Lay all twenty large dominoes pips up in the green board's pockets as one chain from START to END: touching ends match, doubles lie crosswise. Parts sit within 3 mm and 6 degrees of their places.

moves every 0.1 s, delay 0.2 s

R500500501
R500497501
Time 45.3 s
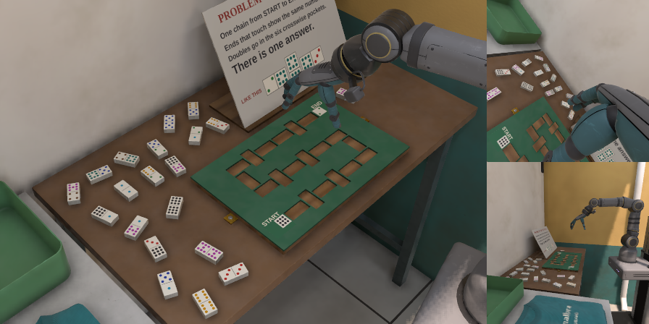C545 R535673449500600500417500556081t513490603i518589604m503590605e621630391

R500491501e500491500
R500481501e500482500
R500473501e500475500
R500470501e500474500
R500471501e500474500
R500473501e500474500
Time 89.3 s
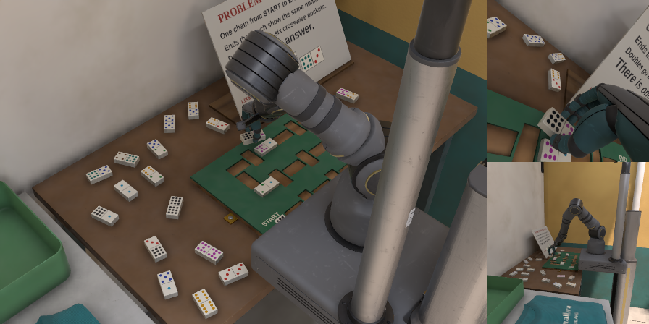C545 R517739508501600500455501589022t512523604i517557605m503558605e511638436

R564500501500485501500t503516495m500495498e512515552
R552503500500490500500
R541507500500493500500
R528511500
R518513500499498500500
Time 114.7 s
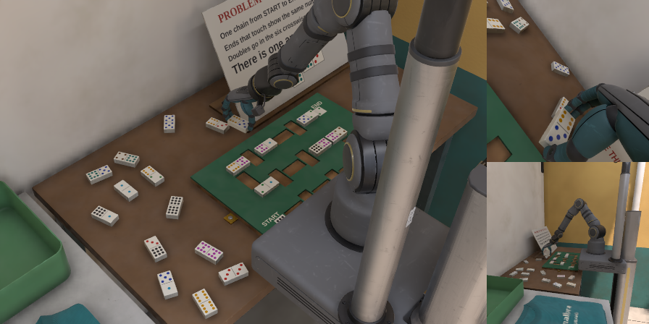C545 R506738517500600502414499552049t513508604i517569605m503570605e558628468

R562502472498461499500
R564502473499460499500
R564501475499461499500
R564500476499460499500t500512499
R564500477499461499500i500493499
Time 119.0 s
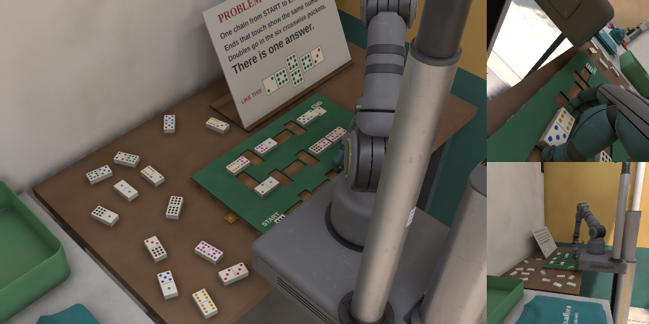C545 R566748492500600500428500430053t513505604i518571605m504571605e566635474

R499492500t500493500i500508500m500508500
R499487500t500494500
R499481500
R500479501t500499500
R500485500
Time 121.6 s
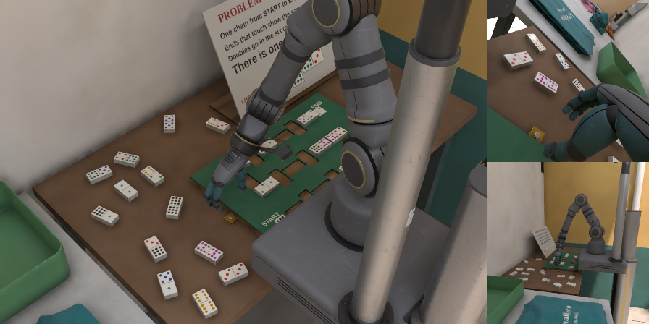C545 R492739453501600501418501442046t513510605i518568605m504569605e542622453

R456499437499512501500
R462501438499512501500
R468503442499511501500
R475509452500510501500
R481514462500508501500
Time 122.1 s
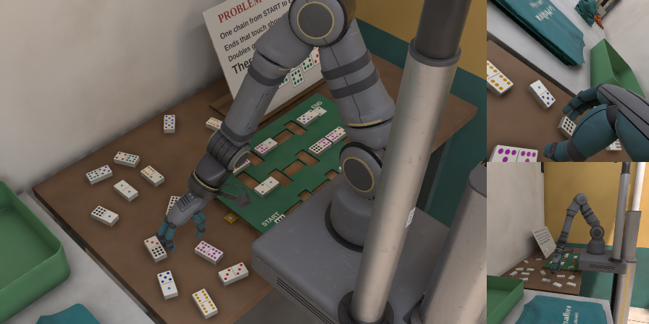C545 R474739426501600500410500457046t513510605i518569605m504569605e532623446

R487517475
R491515485500503500500
R496510494500502500500
R499504498
hold
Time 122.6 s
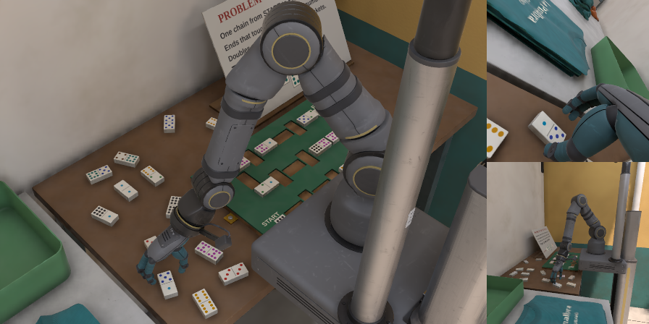C545 R468746415501600500407501464046t513510605i518569605m504569605e522627436

hold
hold
R500508501t500506500i500494500m500494500
R500515501t500511500i500489500m500489500
R500517500t500512500i500488500m500488500
R500512501t500502500i500499500m500499500
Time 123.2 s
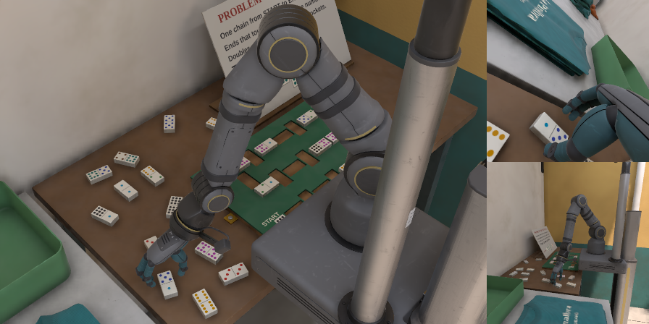C545 R468747415500600500406500465041t513513605i518566605m504566605e519629435

R500506501t500508498i500495499m500498499
Rt500499500i500499500m500499500
Rt500506499i500494499m500496499
Rt501512497i499491498m500495499
Rt501517495i499489497m500494498
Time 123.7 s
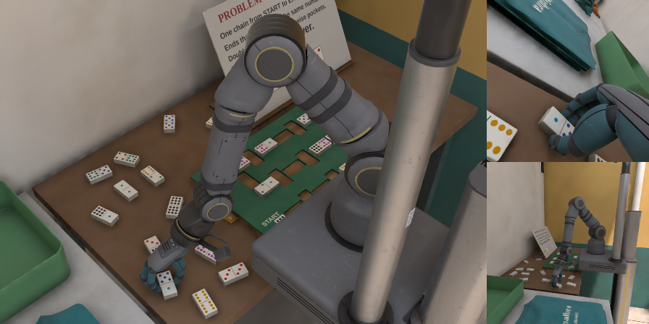C545 R468752415500600500406500465025t513520604i518558605m504558605e517631435

hold
R501499500t501516495i500489497m500494498
R500497500
R500492501
R501486502
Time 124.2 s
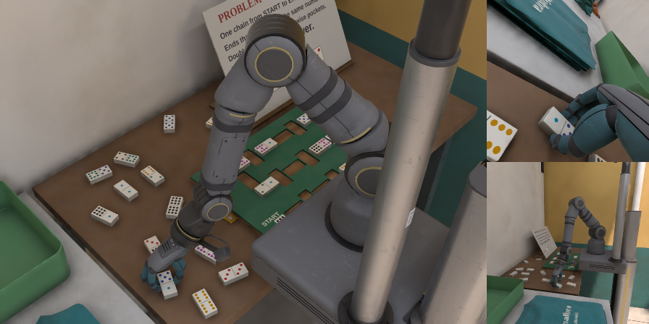C545 R468752414500600500406500465022t513522604i518557605m503557605e517631435

R503479509500501500500
R506475519
R510473534500503500500
R514475546500503500500
R518483558500504500500
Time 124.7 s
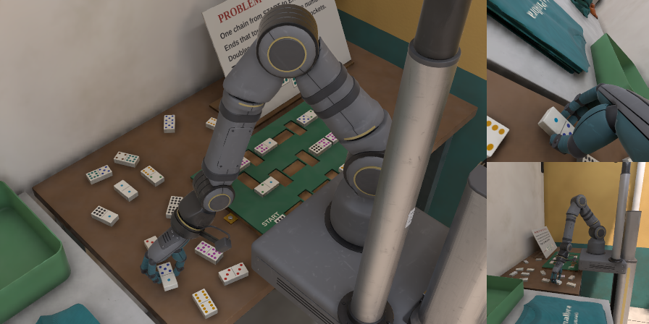C545 R469744418500600500406500465022t513522604i518557605m503557605e525625439

R521492565500505500500e529496531
R523498569500507500500
R526500570500509500500
R528500569500511500500
R530500568500513500500
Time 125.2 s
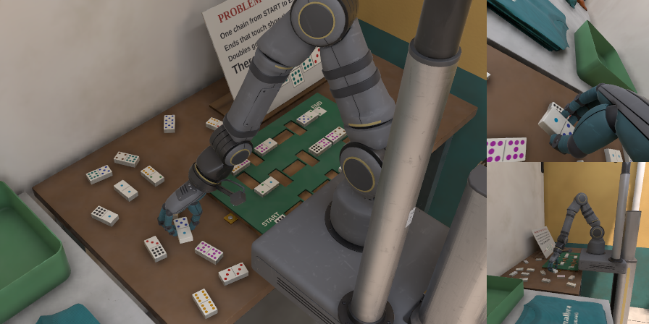C545 R477739444500600500404500473022t513522604i518557605m503557605e539622451

R533500567500515499500
R535500566500518499500
R538500564500521499500
R540500562500523500500
R543499560501526500500
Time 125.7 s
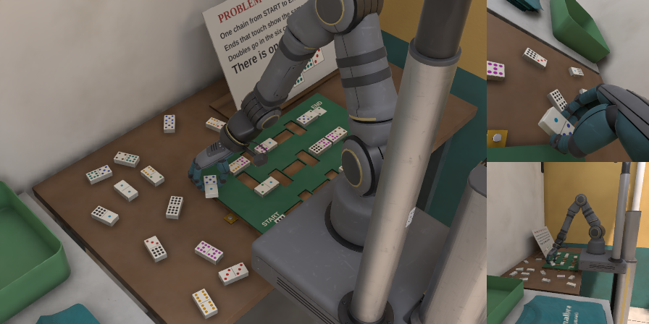C545 R491739474500600500400500495022t513522604i518557605m503557605e547623457

R545499559501528500500
R547499557501530500500
R548500555500531500500
R547500551500531499500
R543500546500529499500
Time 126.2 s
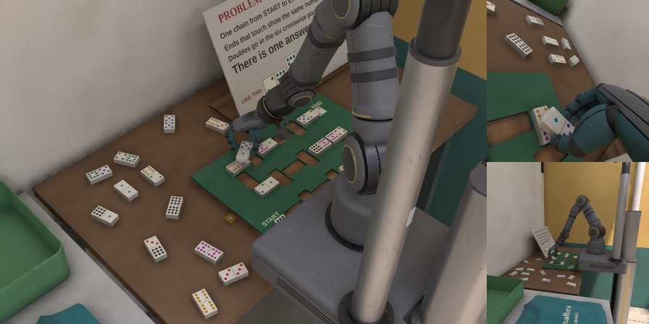C545 R510739500499600500406500535022t513522604i518557605m503557605e554623460

R536503537500524499500
R528506529501519500500
R519510519501513500500
R512512513501509500500
R506514506
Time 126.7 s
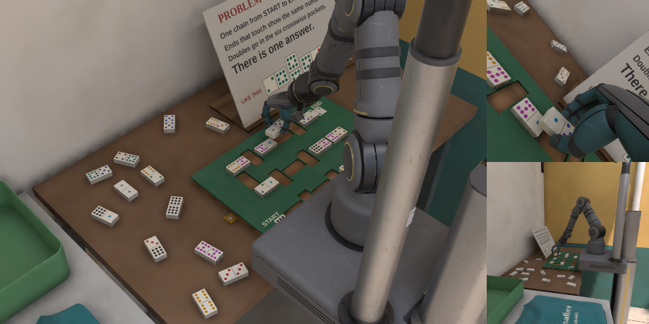C545 R527740517500600500427500568022t513522604i518557605m503557605e557626464

R503513503
R501509501
hold
R499501500
hold
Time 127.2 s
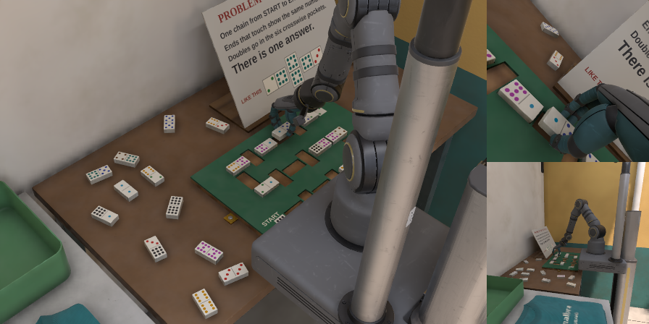C545 R529745519500600500431500572022t513522604i518557605m503557605e556629468

hold
hold
hold
hold
R499500500
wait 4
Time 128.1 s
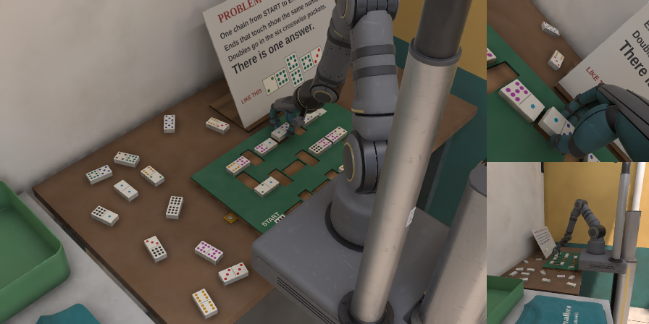C545 R529746519500600500430500572022t513522604i518557605m503557605e556629468

R500501500
R501503500500501500500
R501505500
R500506500
R500505500
hold
R500501500
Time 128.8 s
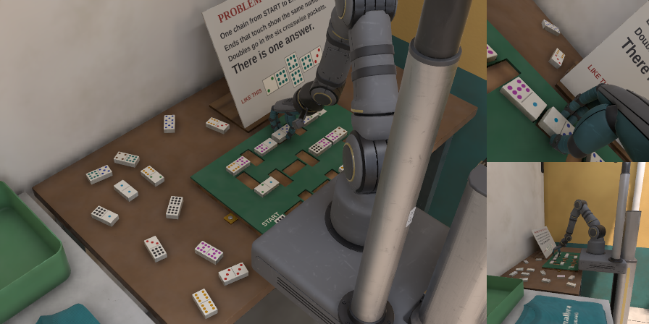C545 R529747519500600500431500572022t513522604i518557605m503557605e555630469

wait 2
R500500500500499500500t501509498i500493498m500496499
Rt500502500i500499500m500499500
Rt500499500i500501500m500501500
R499499500t500499500i500502500m500502500
R499498500t500498500i500502500m500502500
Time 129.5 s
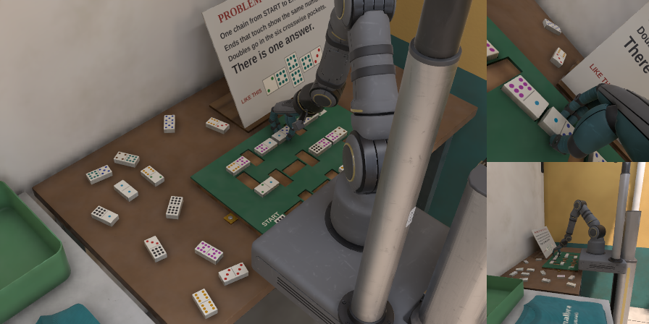C545 R529748519500600501430500572024t513521604i518557605m503558605e555630470

R499497500t500498500i500503500m500503500
R500492500t500493500i500507500m500507500
R499487500t500491500i500509500m500508500
R492480498m500507500
R482477496
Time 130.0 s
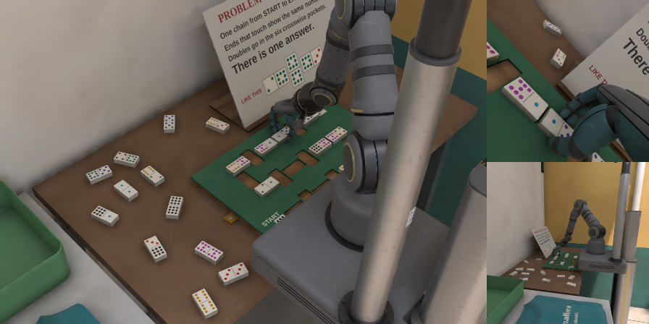C545 R529746519500600500430500572034t513517604i518563605m503563605e556629468

R467481492499501500500
R455488488499503500500
R442495484500503500500
R434499482500504500500
R429500481500504500500
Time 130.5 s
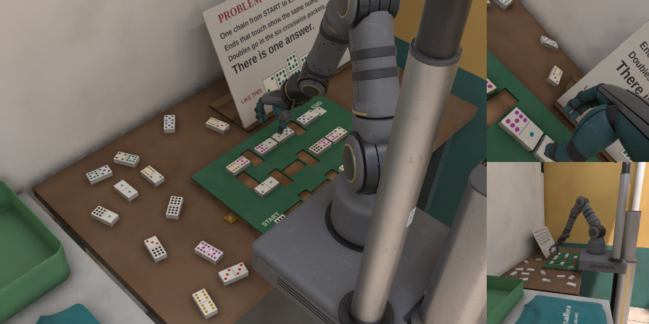C545 R517739516500600500432500573045t512511604i518568605m503569605e550624461

R429500480500504500500
R429499480500504500500
R428499480501504500500
R428499481500504500500
R428500480501503500500
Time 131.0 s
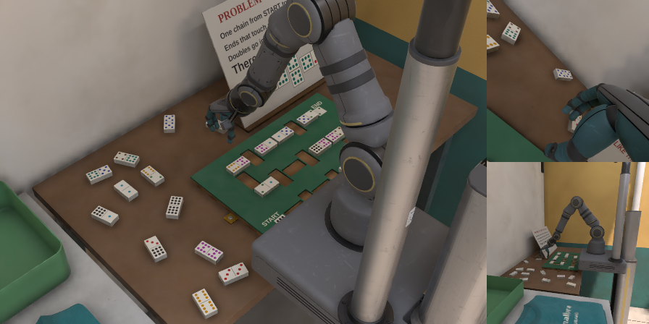C545 R487739507500600500436501577045t512511604i518568605m503569605e528628452

R428499480500503501500
R428500480501503501500
R429499481500504501500
R430500481501504500500
R434501482501504500500
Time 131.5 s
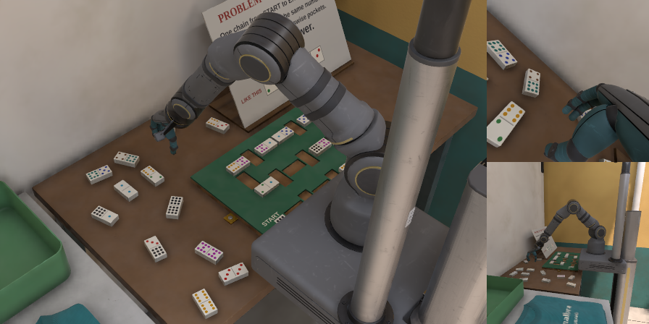C545 R455739499500600500441501581045t512511604i518568605m503569605e510639437

R440504483501503500500
R451509486500503501500
R462515490
R474517493
R484516496
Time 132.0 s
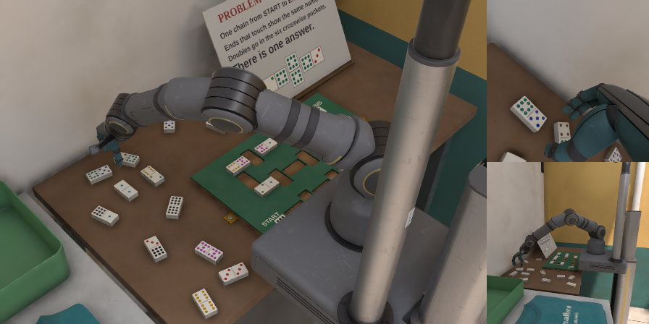C545 R428741491501600500445501584045t512511604i518568605m503569605e499656431

R493510499
hold
R500501501
hold
hold
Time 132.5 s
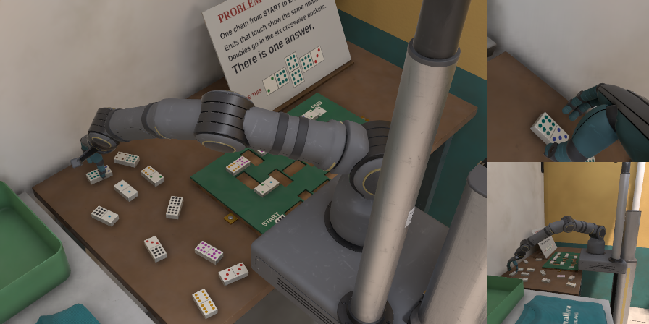C545 R422746489500600500446500584045t512511604i518568605m503569605e498663432

R501507501500501500500t500503500i500497500m500497500
R502513502t500509500i500491500m500492500
R502516502t500512500i500488500m500488500
R501512502t500501500i500499500m500499500
Rt501506499i500497499m500498499
Rt500502500i500496500m500496500
